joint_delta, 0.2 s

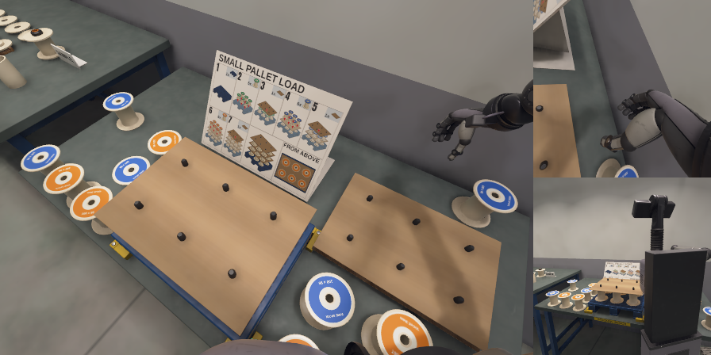R joints 131 73 52 87 -81 -64 9, 521 -373 223, -16 3 -99, 99 5 -16, 51, tips 13 7 105, 18 71 106, 3 71 105, -11 72 102. Torso joints 712. Base. Camera 123 2 634, 57 4 -82, 7 -100 0

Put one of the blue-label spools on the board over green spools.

R500500500500500500500501t500500500i500500500m500500500 B500500500
